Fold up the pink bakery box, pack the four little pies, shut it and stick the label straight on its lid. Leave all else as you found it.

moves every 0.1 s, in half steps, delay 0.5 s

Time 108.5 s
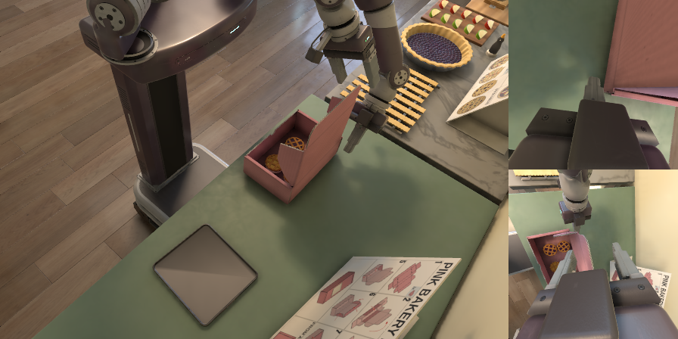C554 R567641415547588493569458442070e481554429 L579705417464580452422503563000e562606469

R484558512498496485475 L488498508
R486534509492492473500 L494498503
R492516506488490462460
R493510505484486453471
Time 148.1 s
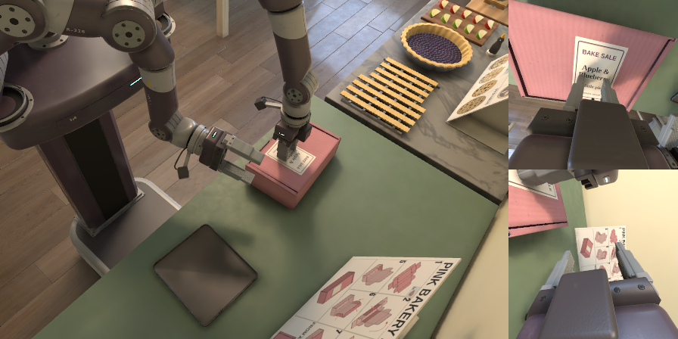C554 R514678377591519462517402493080e452599398 L535700409500600500443500418034e506581424

L492522503
L497516500
L497502500
L497482500
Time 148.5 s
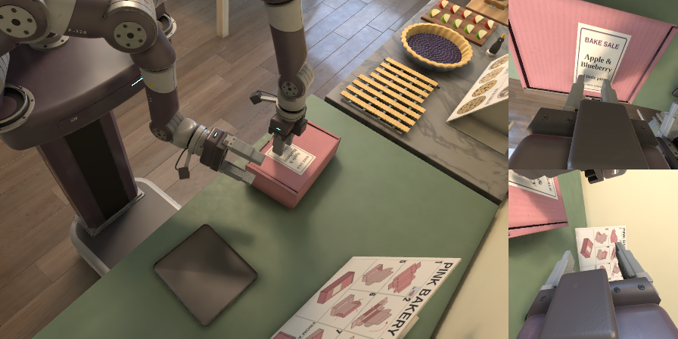C554 R514678377591519462517402493080e452600398 L530698413500600500443500418034e504577426

L502456504
L518434522
L539424544500500500540
L559434568500500500540
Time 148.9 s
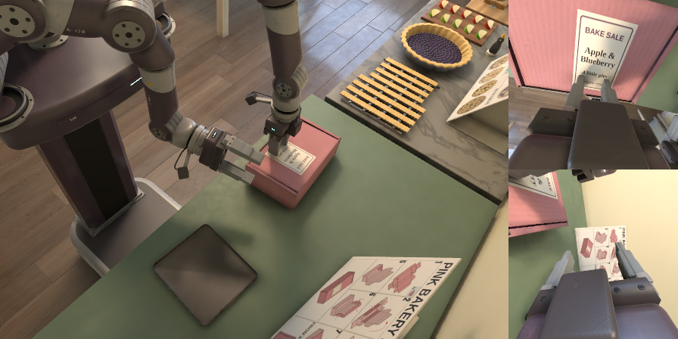C554 R514678377591519462517402493080e452600398 L529700413500600500443500418034e504579425

L576448583500500500540
L583456590501500501521
L580458587
L562466571
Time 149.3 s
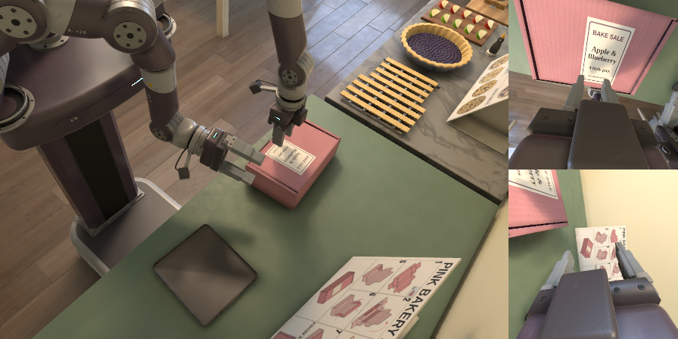C554 R514678377591519462517402493080e452600398 L534688418500600500443500418042e502570431

L543474551
L524484527
hold
hold
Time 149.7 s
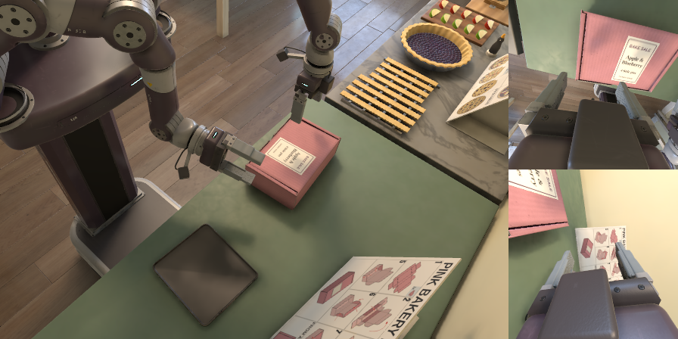C554 R514678377591519462517402493080e452600398 L550678436499600499443499418094e506569444

hold
hold
hold
L496498502
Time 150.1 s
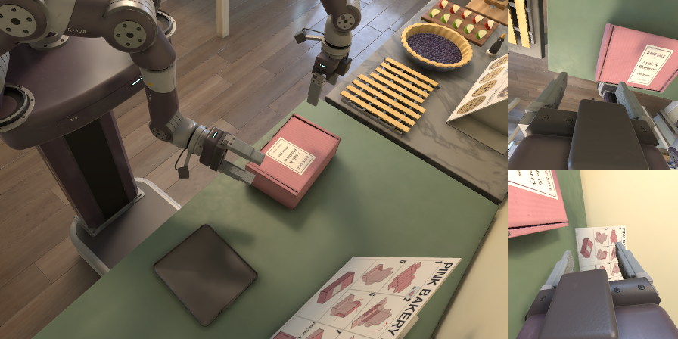C554 R514678377591519462517402493080e452599398 L557675443499600500443499418094e507570448

hold
hold
L496498499
hold
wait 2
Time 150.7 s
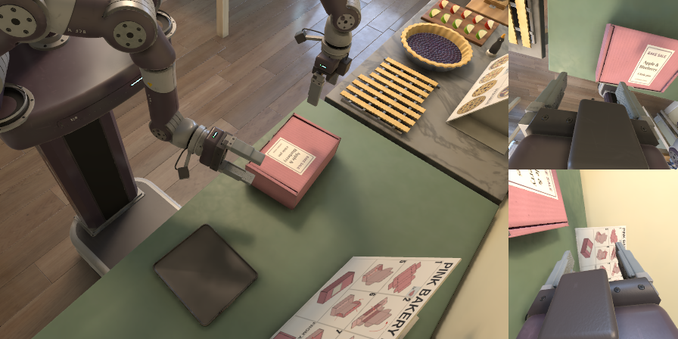C554 R514678377591519462517402493080e452600398 L557675443499600500443500418094e507569448

hold
hold
hold
hold
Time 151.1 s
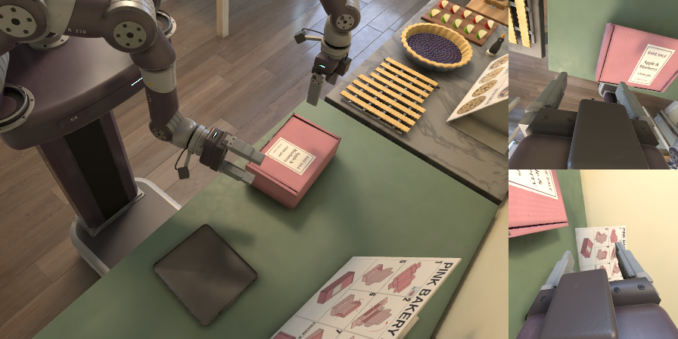C554 R514678377591519462517402493080e452600398 L557675443499600500443500418094e507569448

hold
hold
hold
hold
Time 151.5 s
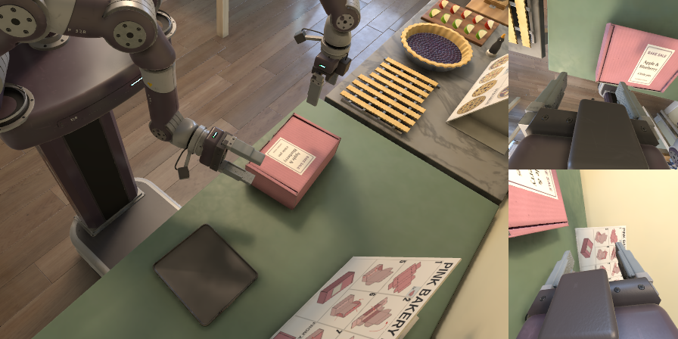C554 R514678377591519462517402493080e452600398 L557675443499600500443500418094e507569448

done
